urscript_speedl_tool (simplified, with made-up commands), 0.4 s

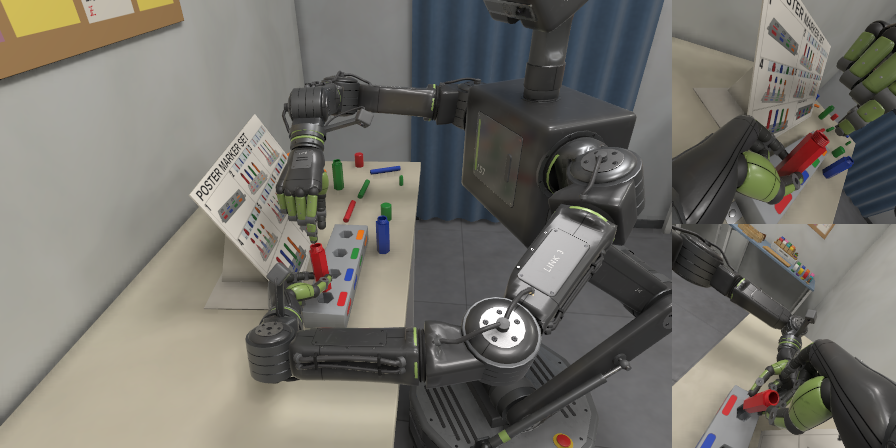R -67 409 639, 3 98 -18, -19 -17 -97, 25, tips 15 19 125, 15 75 126, 7 43 74, -10 40 66, -21 39 59. L -75 504 618, 65 29 71, 75 -9 -65, 11, tips 22 -29 125, 15 -64 126, 6 -45 63, -10 -43 56, -22 -41 51. Base. Camera 599, -4 53 85, 100 8 0

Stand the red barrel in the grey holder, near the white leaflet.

right: speedl(in_tool([-0.014, -0.010, 0.067, -0.02, 0.04, 0.12]), a=5)
right: rq_move(188)
right: set_thumb([0.000, 0.000, 0.000])
right: set_index([0.000, 0.000, 0.000])
right: set_middle([0.000, 0.000, 0.000])
right: set_ring([0.000, 0.000, 0.000])
right: set_little([0.000, 0.000, 0.000])
left: speedl(in_tool([0.000, 0.000, 0.000, 0.00, 0.00, 0.00]), a=5)
left: rq_move(255)
left: set_thumb([0.000, 0.000, 0.000])
left: set_index([0.000, 0.000, 0.000])
left: set_middle([0.000, 0.000, 0.000])
left: set_ring([0.000, 0.000, 0.000])
left: set_little([0.000, 0.000, 0.000])
set_base([0.000, 0.000, 0.000])
